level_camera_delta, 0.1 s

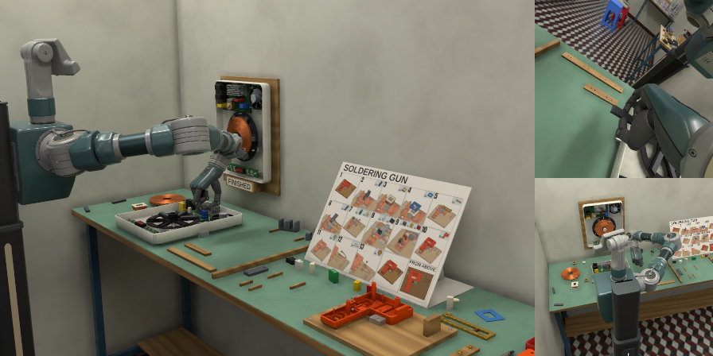R -190 507 1788, 5 100 -6, -79 1 -62, 3, tips 17 34 106, 18 60 108, 6 45 63, -10 42 56, -22 41 51. Base. Camera 605, 0 22 98, 100 1 0

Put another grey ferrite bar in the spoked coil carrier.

R500501498500500500497t500506497i501494497m500500500r499500501l500500500 B499507500
